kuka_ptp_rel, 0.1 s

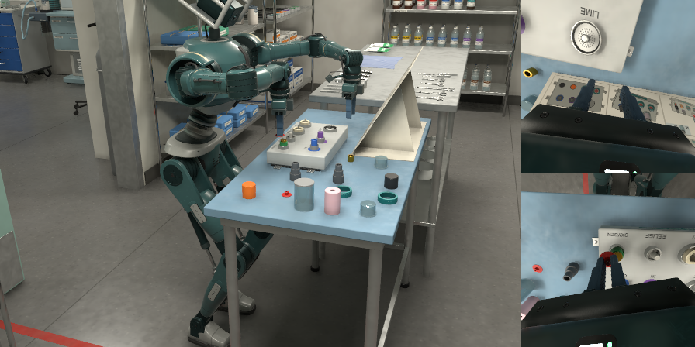R joints 101 36 -96 130 -83 85 -103, 309 -95 124, 0 0 -100, -28 96 0, 11. L joints 93 47 -92 98 -88 90 -129, 480 218 114, 0 -1 -100, 0 100 -1, 46. Torso joints 377. Base. Camera 945 -1804 728, -36 85 -38, 93 37 -3

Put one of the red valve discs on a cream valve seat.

R: PTP_REL {A1 -0.05, A2 -5.23, A3 0.74, A4 -3.10, A5 0.50, A6 0.42, A7 0.70}
R: GRIP(8.1)
